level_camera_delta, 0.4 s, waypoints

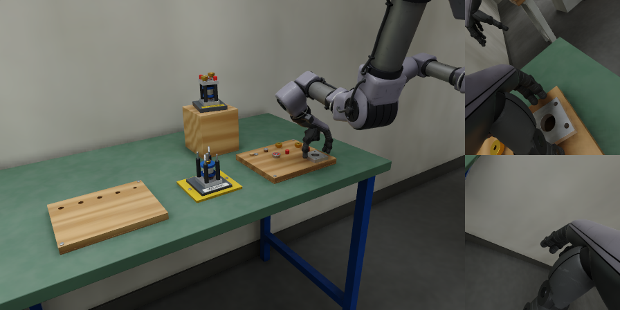R 570 420 1344, 20 97 10, -17 -7 98, 96, tips 15 -12 123, 26 105 124, 5 106 125, -16 106 122, -40 102 103. L 265 471 1103, 0 100 0, -88 0 -48, 74, tips 15 -2 124, 25 -91 125, 5 -91 126, -11 -40 66, -27 -37 60. Base. Camera 1365, -1 40 92, 100 3 0

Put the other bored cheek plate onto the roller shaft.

R500500500 L500510500500500500499t500500500i500501500m500501500r500500500l500500499
